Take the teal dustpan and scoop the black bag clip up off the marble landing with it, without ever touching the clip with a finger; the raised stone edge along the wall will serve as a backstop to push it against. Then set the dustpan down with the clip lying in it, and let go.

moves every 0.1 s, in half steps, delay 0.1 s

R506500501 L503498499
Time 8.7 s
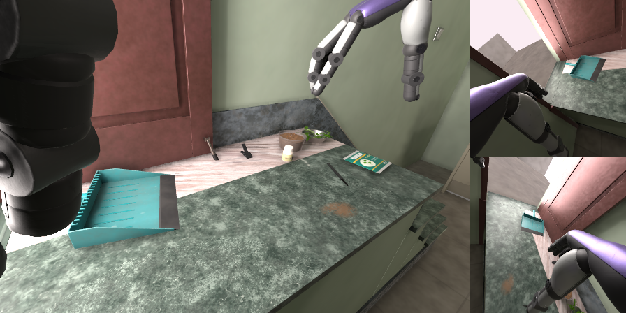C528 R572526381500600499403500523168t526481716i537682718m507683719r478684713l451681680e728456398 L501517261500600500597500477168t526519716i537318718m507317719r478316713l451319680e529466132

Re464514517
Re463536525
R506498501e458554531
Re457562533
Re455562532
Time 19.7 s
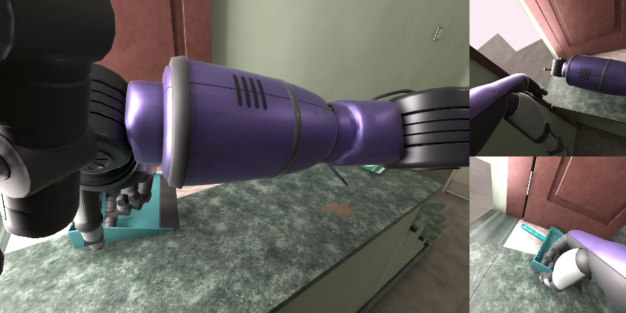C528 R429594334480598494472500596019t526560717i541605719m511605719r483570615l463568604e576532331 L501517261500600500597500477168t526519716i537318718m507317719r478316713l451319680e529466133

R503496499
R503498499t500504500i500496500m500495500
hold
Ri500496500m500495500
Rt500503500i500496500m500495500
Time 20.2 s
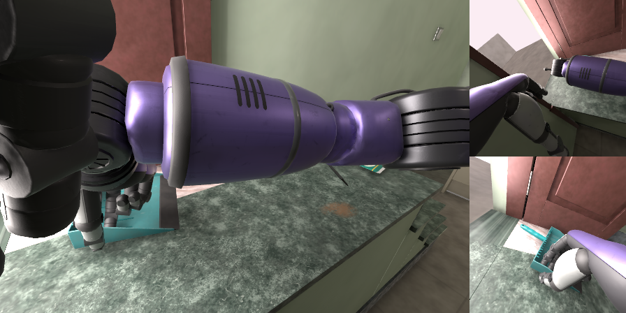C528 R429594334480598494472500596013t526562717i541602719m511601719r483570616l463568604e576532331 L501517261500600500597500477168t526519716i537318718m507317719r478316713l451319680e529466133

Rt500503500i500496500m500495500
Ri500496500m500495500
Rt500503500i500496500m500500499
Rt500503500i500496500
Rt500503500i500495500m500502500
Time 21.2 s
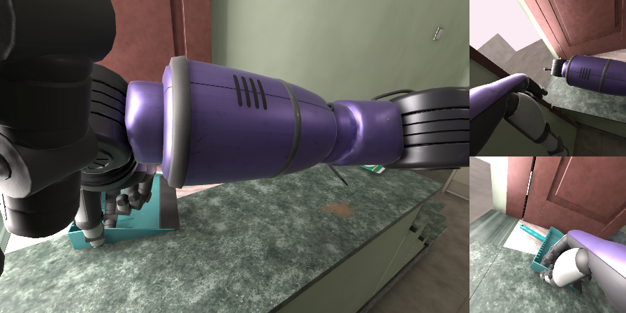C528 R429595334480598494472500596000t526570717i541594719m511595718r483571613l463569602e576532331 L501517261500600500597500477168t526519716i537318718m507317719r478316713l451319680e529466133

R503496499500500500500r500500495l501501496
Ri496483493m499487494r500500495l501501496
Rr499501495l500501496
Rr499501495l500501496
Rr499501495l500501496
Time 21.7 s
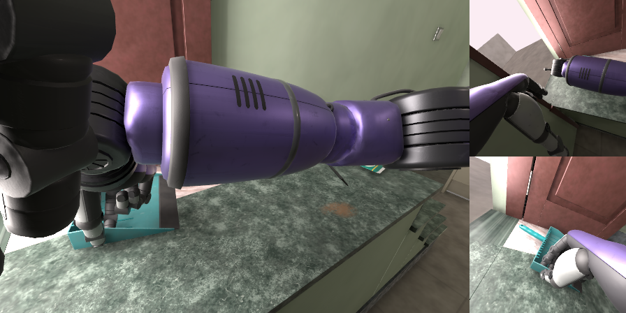C528 R429595334480598494472500596000t527571716i542593719m511594718r483571605l463571595e576532331 L501517261500600500597500477168t526519716i537318718m507317719r478316713l451319680e529466133

R507496499500498500500r500501495l500501496
R515496500500494500500
R531496505500488500500r500502497l500501497e512508523
R546496510498482499500
R556496512496478498500r499503498l500501499
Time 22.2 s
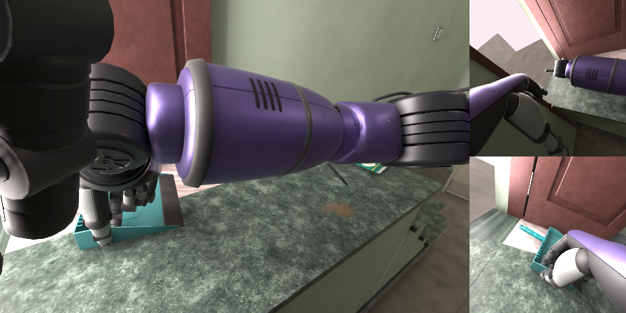C528 R435594335480598494465498593000t527571716i542593719m511594718r483573599l462572589e582536341 L501517261500600500597500477168t526519716i537318718m507317719r478316713l451319680e529466132

R562500514496476498500
R565500516496474498500
R567498517495472496500
R564496518495472496500e548510559
R564496520495472496500e549504557
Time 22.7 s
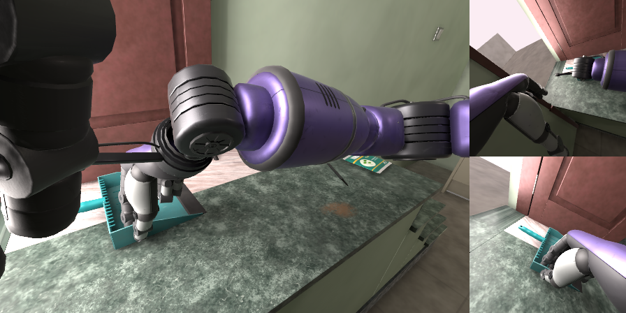C528 R452594339481598490443497582000t527571716i542593719m511594718r482574598l461573589e600543364 L501517261500600500597500477168t526519716i537318718m507317719r478316713l451319680e529466133

R564498520496472494500e550506551
R563498521495472496500e551504547
R563498521497472497500e554502546
R564496524497472497500e555500544
R564496524497472497500e554498542
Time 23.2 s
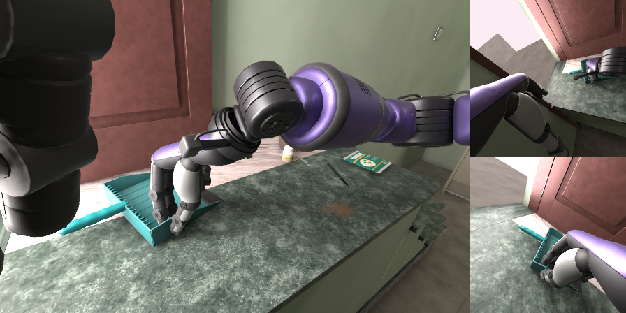C528 R468594343485598486425498566000t527571716i542593719m511594718r482574598l461573589e616544379 L501517261500600500597500477168t526519716i537318718m507317719r478316713l451319680e529466132

R561498525497472497500e555494540
R560496527497470497500
R561496530496470498500
R561496530496470498500
R561498530497468497500
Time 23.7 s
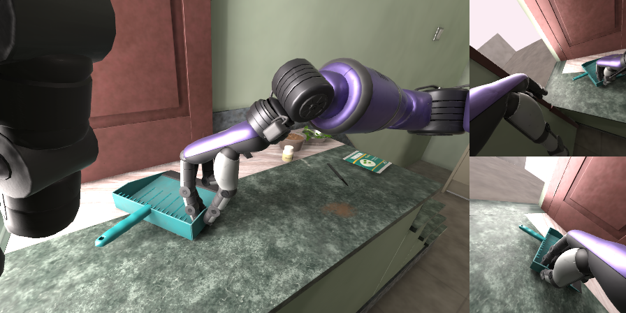C528 R486594351491598483409498541000t527571716i542593719m511594718r482574598l461573589e640540395 L501517261500600500597500477168t526519716i537318718m507317719r478316713l451319680e529466132

R558496532497468497500
R557496534496468498500
R557498534496468498500
R557496534496466498500
R554494535498466499500
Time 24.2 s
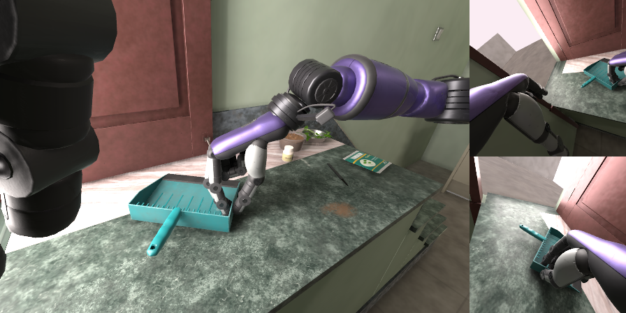C528 R500594358497598480401499513000t527571716i542593719m511594718r482574598l461573589e654536402 L501517261500600500597500477168t526519716i537318718m507317719r478316713l451319680e529466132

R553496534498466499500
R546498534497466497500
R536498536497466497500
R527498534499466497500
R516498533499466497500e454510486
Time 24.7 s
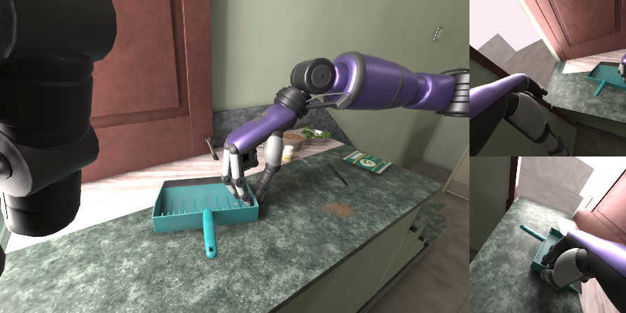C528 R513594368504598480403499476000t527571716i542593719m511594718r482574598l461573589e663532405 L501518261500600500597500477168t526519716i537318718m507317719r478316713l451319680e529466132

R505496533499466497500
R494496532501466498500
R488496527501468498500i495482492m499489494r500501499
R485496524501470498500
R486496518501476498500
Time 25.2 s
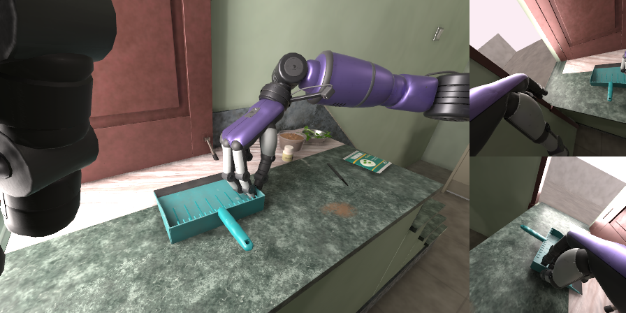C528 R512594377511598481415499447000t526571716i541594719m510594717r482575598l461573589e650534401 L501517261500600500597500477168t526519716i537318718m507317719r478316713l451319680e529466132

R489498510503484499500
R496498505503492499500
hold
hold
hold
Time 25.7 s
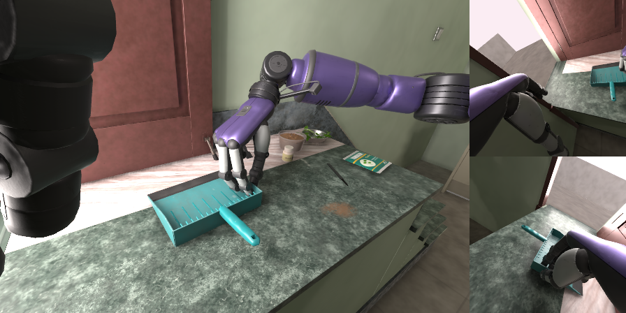C528 R510594379513598482420500440000t526571716i541594719m510594717r483575598l461573589e644534399 L501517261500600500597500477168t526519716i537318718m507317719r478316713l451319680e529466133

R503498499502498501500
hold
R503496499500500500500t502516495i498491497m500494498
Rt501500500i500499500m500499500
Rt500499500i500502500m500501500
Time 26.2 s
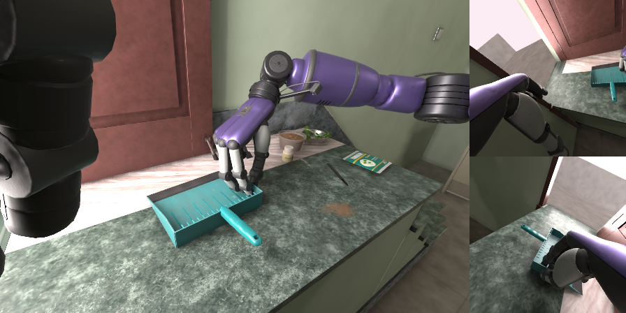C528 R510594379513598483420500440000t526570717i541594719m511594718r483575598l461573589e644534399 L501517261500600500597500477168t526519716i537318718m507317719r478316713l451319680e529466133

Rt500498500i500503500m500503500
Rt500497499i500504499m500504499
Rt500495500i500506500m500506500r500499503l500499503
Rt500494500m500505501r501494506l502495505
Rt500496501r500497510l501498507
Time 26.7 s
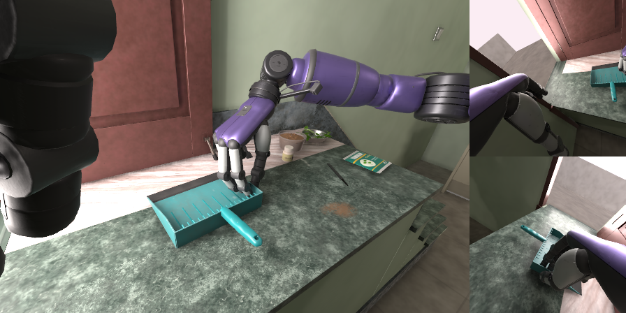C528 R510594379513598483420500440010t526564717i541600719m511600718r483574600l461572591e644534399 L501517261500600500597500477168t526519716i537318718m507317719r478316713l451319680e529466133

R502494501t500491501i501508500m500509501r500499506l502497506
R502482501t500484501i501516501m500516501r500499504l501499509
R501464498i501514500r500500504
R503444499i500508500r500500504l500501505
R502440496502504501500r500500504l501500502
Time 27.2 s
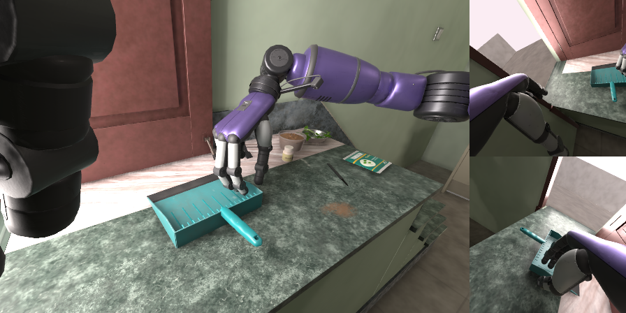C528 R510587379513598483420500440044t526547718i542617719m511617720r483571611l462568603e643531399 L501517261500600500597500477168t526519716i537318718m507317719r478316713l451319680e529466133

R501448494501512503500r500500504e489484500
R500466489500520504500r499500504
R499480487499528506500
R499490482500534509500
R498492479500536509500
